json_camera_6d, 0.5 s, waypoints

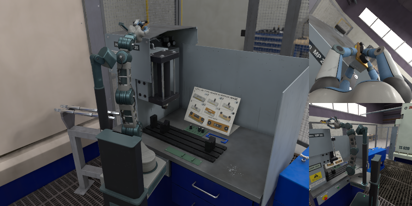R -83 -464 1543, 27 -56 78, 96 8 -27, 33, tips 0 -26 157, 21 0 158, 0 26 157, -27 0 164. Base. Camera 1034, -4 -91 -42
{"arm": {"position": [-0.083, -0.464, 1.543], "rotation": [-0.088, -0.823, -0.561, 0.958, 0.084, -0.273], "gripper": 0.033, "thumb": [0.000, -0.026, 0.157], "index": [0.021, 0.000, 0.158], "middle": [0.000, 0.026, 0.157], "ring": [-0.027, 0.000, 0.164]}, "base": [0.000, 0.000, 0.000]}

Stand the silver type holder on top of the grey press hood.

{"arm": {"position": [-0.091, -0.471, 1.560], "rotation": [-0.071, -0.846, -0.528, 0.961, 0.085, -0.265], "gripper": 0.018, "thumb": [0.000, 0.000, 0.144], "index": [0.007, 0.000, 0.152], "middle": [0.000, -0.013, 0.131], "ring": [-0.010, 0.000, 0.158]}, "base": [0.000, 0.000, 0.000]}
